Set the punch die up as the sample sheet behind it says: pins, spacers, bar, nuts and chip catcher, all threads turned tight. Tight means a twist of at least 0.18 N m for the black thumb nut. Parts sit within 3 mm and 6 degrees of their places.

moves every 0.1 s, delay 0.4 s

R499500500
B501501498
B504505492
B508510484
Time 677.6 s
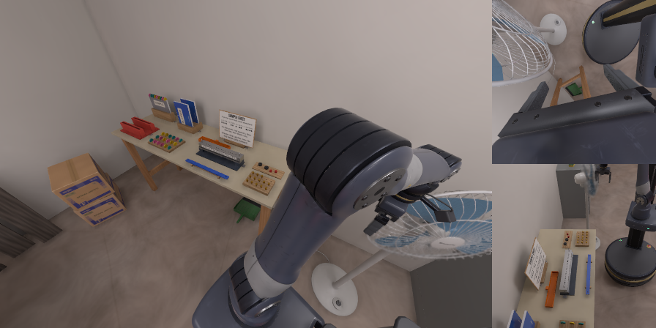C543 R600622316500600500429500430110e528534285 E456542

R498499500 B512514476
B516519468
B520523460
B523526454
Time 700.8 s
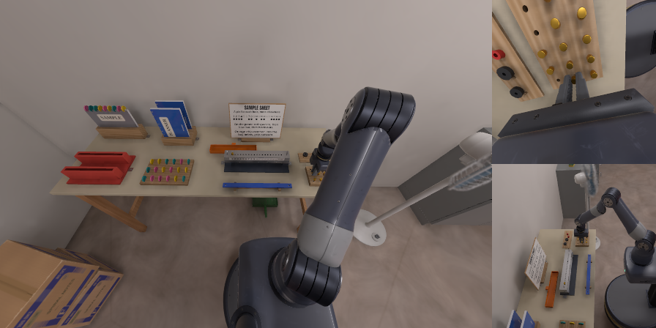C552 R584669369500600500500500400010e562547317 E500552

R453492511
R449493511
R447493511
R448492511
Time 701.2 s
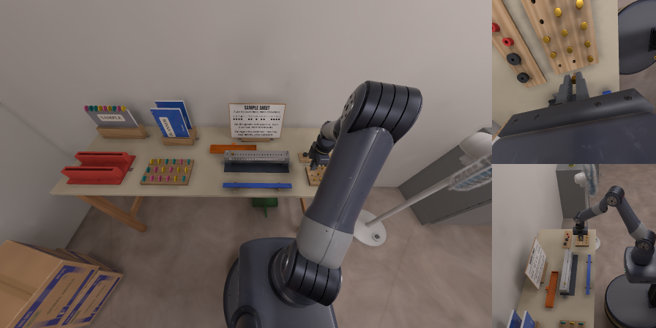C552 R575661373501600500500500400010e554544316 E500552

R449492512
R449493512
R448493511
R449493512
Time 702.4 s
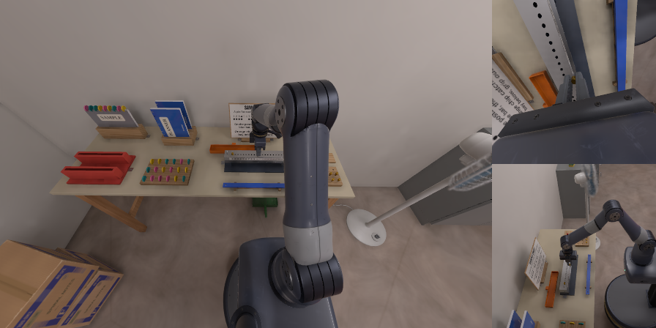C552 R508651387501600500499500400010e523546320 E500552

R482507504
R493511501
R499508499
R501502499
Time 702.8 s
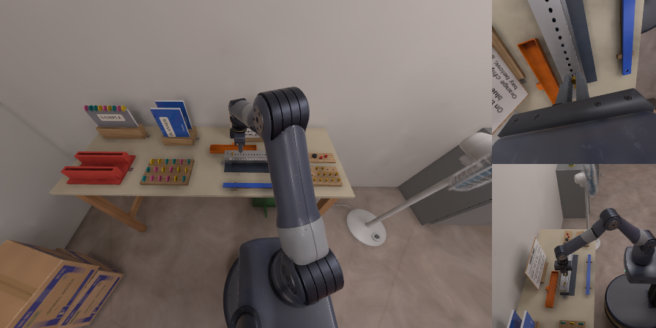C552 R488650391501600500500500400010e514552323 E500552

hold
hold
hold
hold
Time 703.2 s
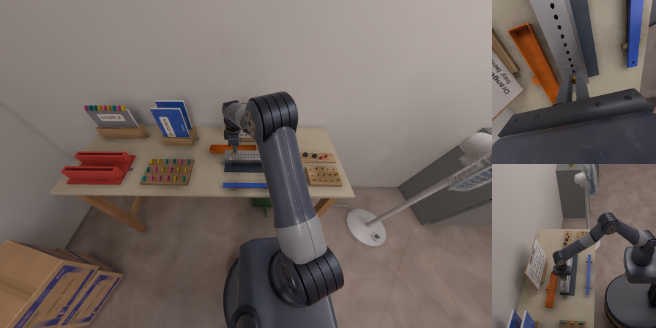C552 R484654392500600500499500400010e512554324 E500552

hold
hold
R502498499
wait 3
R501500499
R501501499
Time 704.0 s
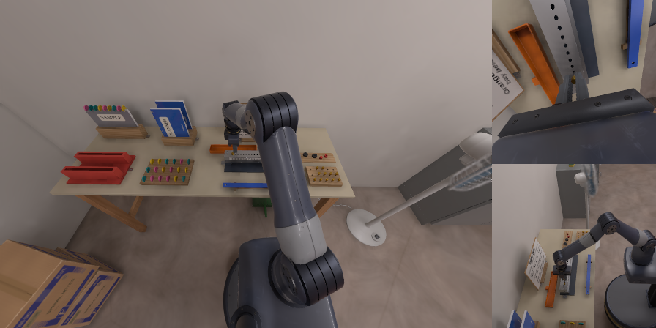C552 R485653392500600500499500400010e513554324 E500552

R500502499
R500503499
R501504499
R501504499
R501504499
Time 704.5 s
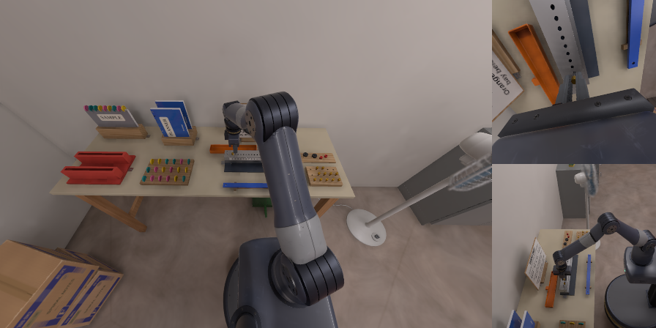C552 R485654392500600500499500400010e512554324 E500552

R501504499
R501504499
R501504499
R501504499
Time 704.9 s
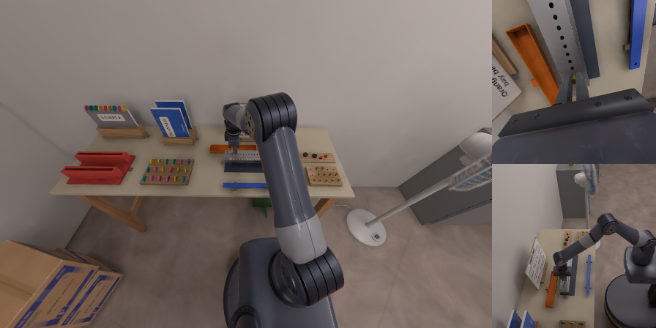C552 R485656392500600500500500400010e512555325 E500552

R501504499
R501504499
R501504499
R500503499
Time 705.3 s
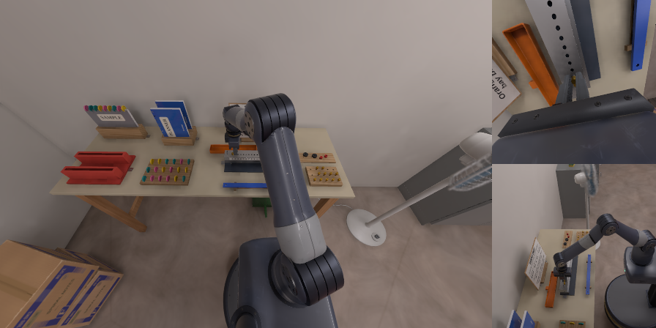C552 R485658392500600500500500400010e512556326 E500552

hold
hold
R501500499
hold
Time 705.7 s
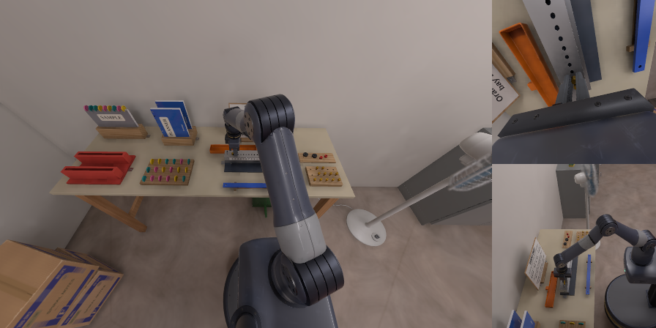C552 R485660392500600500499500400010e512557326 E500552

R501500499500500500510
R501500499500500500508
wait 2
R501495499
R501489499
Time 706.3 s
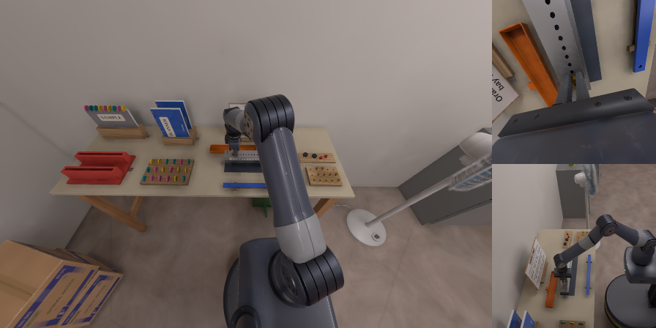C552 R485661392500600500500500400019e512557327 E500552

R502486499500500500506
R505490498
R513494495
R525497491
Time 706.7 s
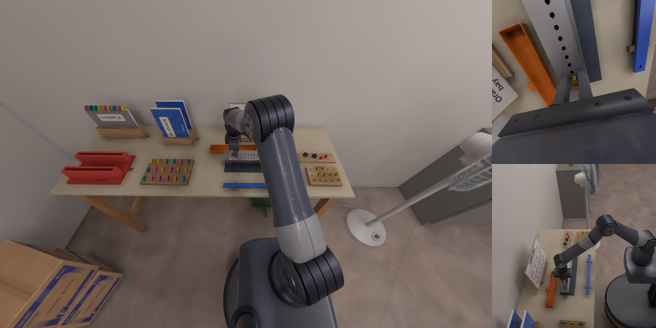C552 R485659392500600500500500400018e512556326 E500552

R537499488
R545501485
R549501484
R549501483
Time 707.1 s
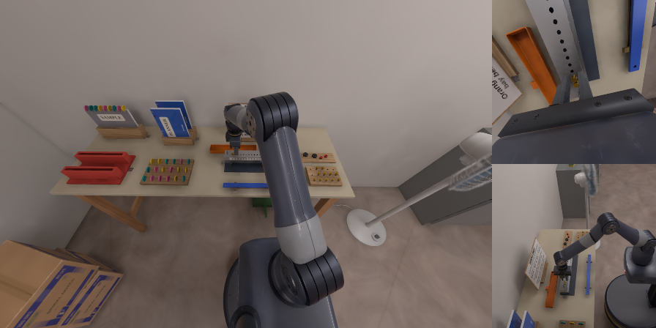C552 R488656391500600500500500400018e515552324 E500552

R550501483
R549501483
R549501483
R549502483
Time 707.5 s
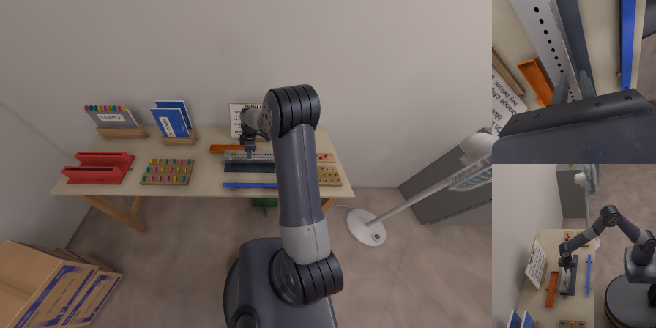C552 R507657385500600500500500400024e525546320 E500552

R549501484
R549501484
R549501483
R549502483
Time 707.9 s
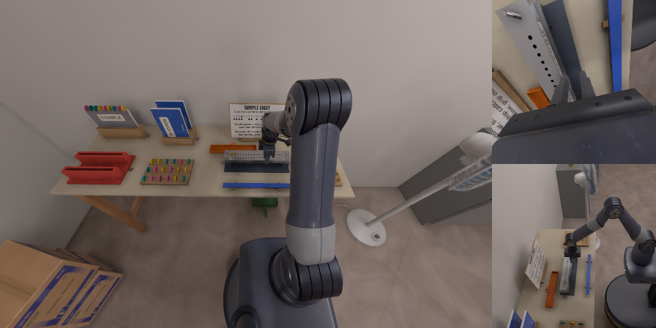C552 R529658378500600500500500400024e535542316 E500552

R549502483500500500500
R549501484
R549501484
R549502483
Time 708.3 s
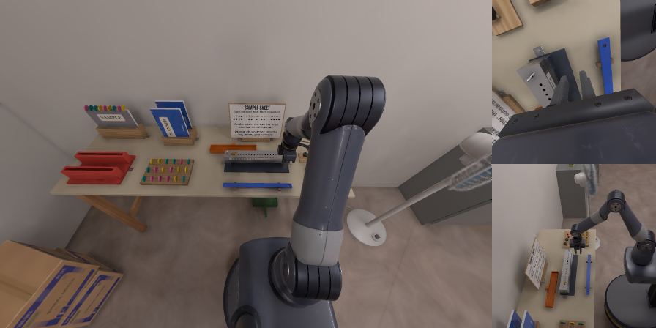C552 R550658371500600500500500400024e545540312 E500552

R542504485
R533507488
R522510493
R510513496
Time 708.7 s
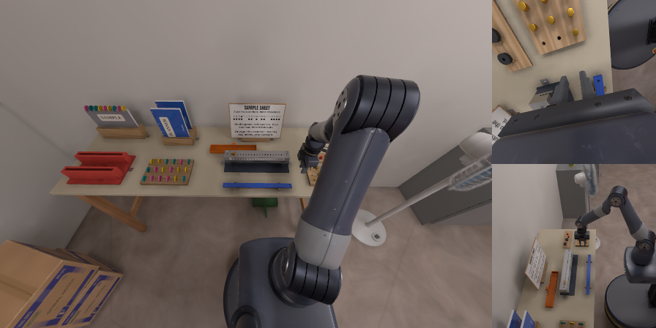C552 R571659364499600500500500400024e555539309 E500552

R503512498
R500506499
hold
hold
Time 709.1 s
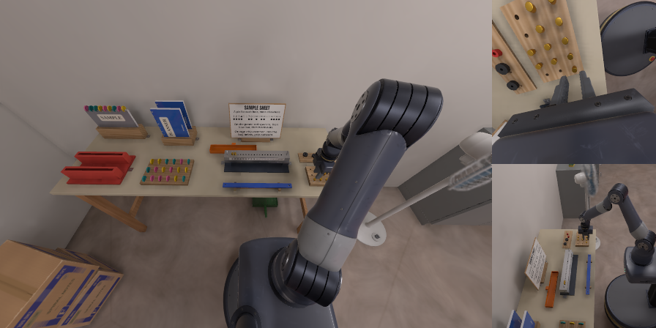C552 R584664362500600500500500400024e561543312 E500552

hold
hold
hold
hold
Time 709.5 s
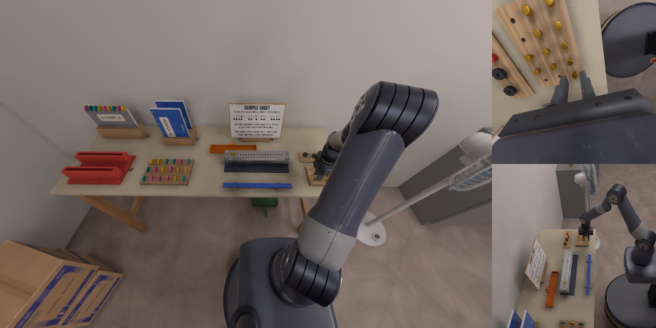C552 R584665360500600500500500400024e561543311 E500552

R499500500
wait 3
R500505499500500500495
R500510499
R500513499
R500511499
R500507499
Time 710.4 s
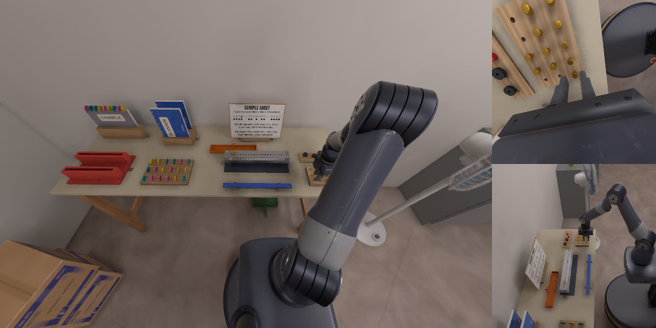C552 R584666360500600500500500400024e562543312 E500552

hold
hold
R500499500500500500481
hold
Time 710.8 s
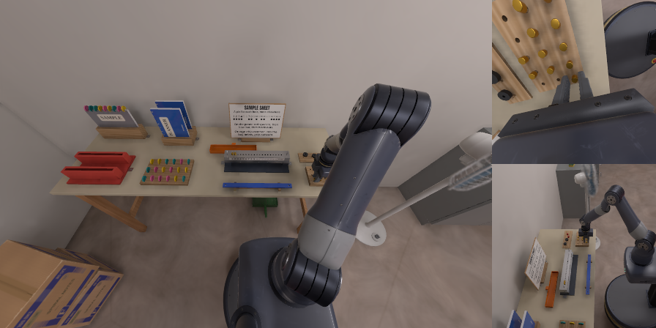C552 R584671360500600500500500400019e563545314 E500552

hold
hold
R500498499
R500491499
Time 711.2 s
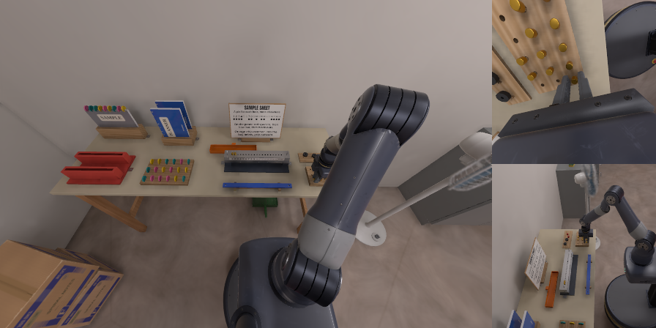C552 R584671360500600500500500400011e563545315 E500552

R499483500
R494477502
R487475504
R474480508
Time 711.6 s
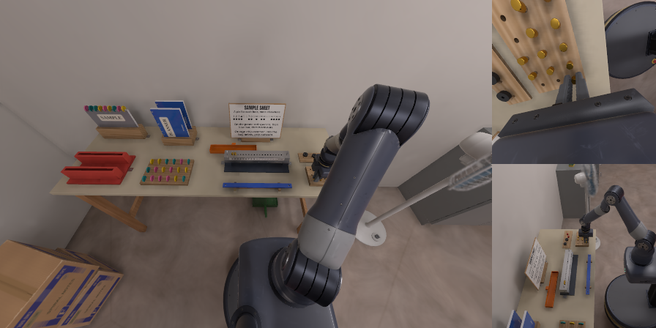C552 R584670360500600500500500400010e562545314 E500552

R461487512
R453492515
R450493516
R450494517
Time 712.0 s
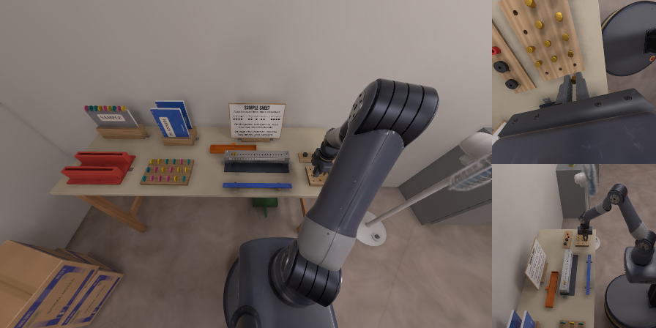C552 R578660362500600500500500400010e557540310 E500552

R450494517
R450494516
R450494516
R449493517
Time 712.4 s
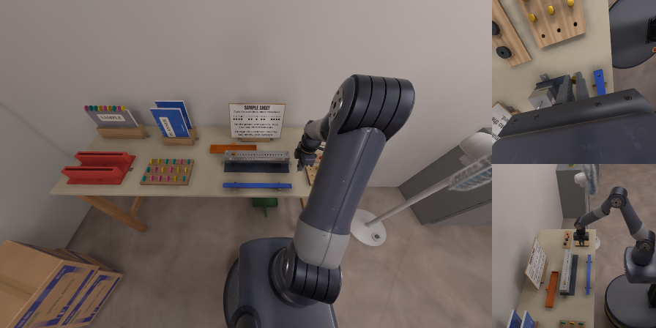C552 R557657369501600500500500400010e547539311 E500552

R450493516
R450494516
R450494516
R450493516
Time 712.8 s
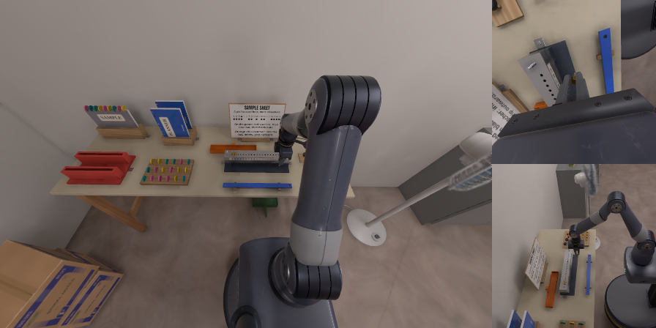C552 R535655377500600500500500400010e537540314 E500552

R451493516
R452494516
R453494516
R460497513
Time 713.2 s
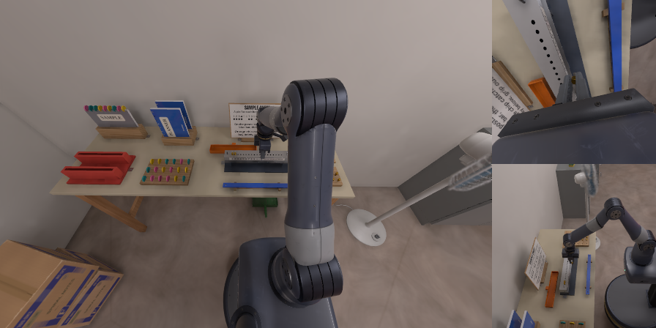C552 R513652384500600500499500400010e526544318 E500552

R470500509
R482506505
R493511502
R499508500
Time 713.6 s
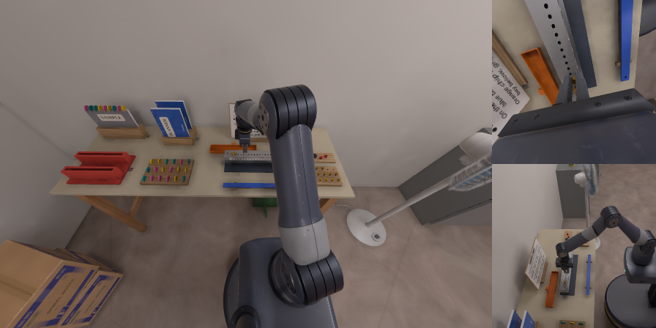C552 R493650390500600499500499400010e517550322 E500552

hold
R501499499
hold
hold
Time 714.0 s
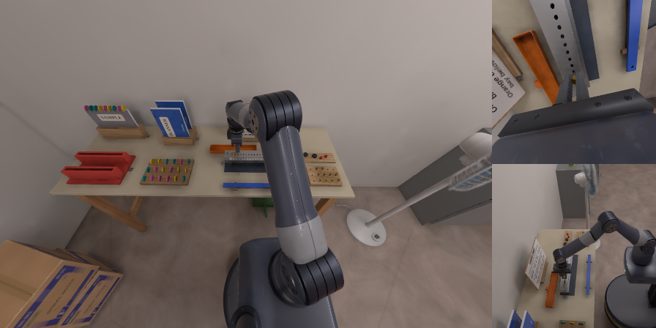C552 R488654392500600499500499400010e514553324 E500552

hold
hold
R502498499
hold
R502499499
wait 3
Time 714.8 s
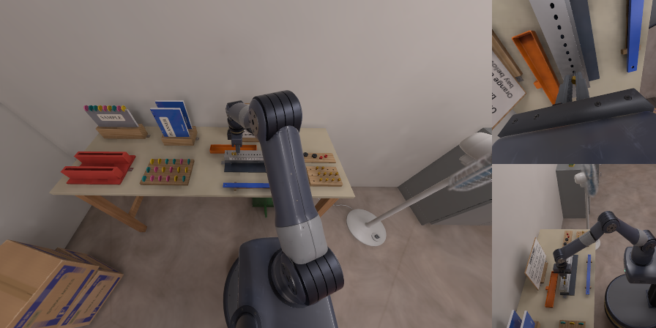C552 R488653392500600500500500400010e514553324 E500552

R501500499
R501501500
R501502500
R501503499
R501504499
R501504499
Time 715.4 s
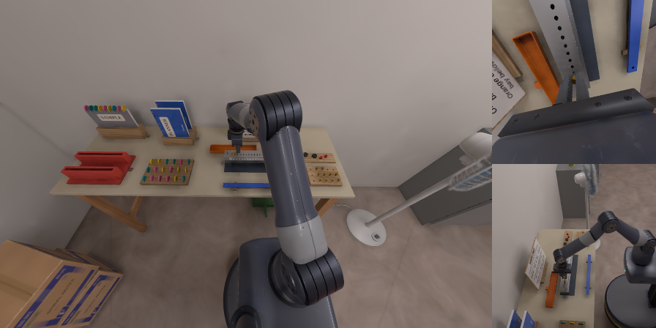C552 R488654392500600500500500400010e514553324 E500552

R501504499
R501504499
R500505499
R500504499
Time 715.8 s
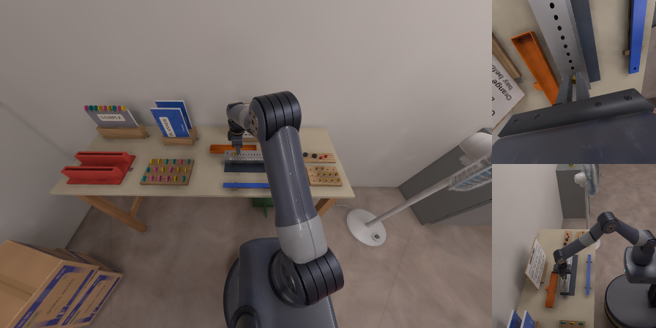C552 R488656392500600500500500400010e514554325 E500552

R501504499
R501504499
R501504499
R501504499
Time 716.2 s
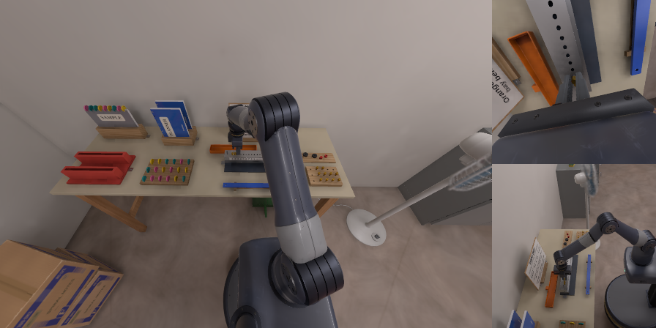C552 R488658392500600500500500400010e514555326 E500552

hold
hold
R501500499500500500510
R501500499500500500508
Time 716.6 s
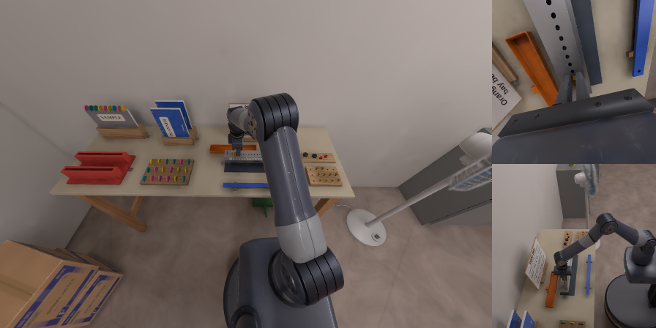C552 R488660392500600500500500400010e514556327 E500552

hold
hold
R500498499
R501493499
